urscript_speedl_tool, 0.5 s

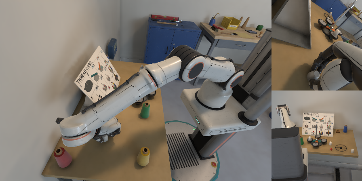R -111 633 352, 0 100 -1, 47 1 89, 25, tips 21 42 177, 33 87 179, 9 89 178, -14 57 94, -30 56 85. Base. Camera 666, 5 66 75, 100 -8 0

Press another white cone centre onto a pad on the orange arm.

speedl(in_tool([-0.001, 0.002, -0.002, 0.00, 0.00, 0.00]), a=5)
rq_move(245)
set_thumb([0.002, 0.035, -0.009])
set_index([-0.003, -0.011, -0.006])
set_middle([-0.001, -0.017, -0.005])
set_ring([0.000, 0.000, -0.013])
set_little([0.001, 0.002, -0.011])
set_base([0.000, 0.000, 0.000])
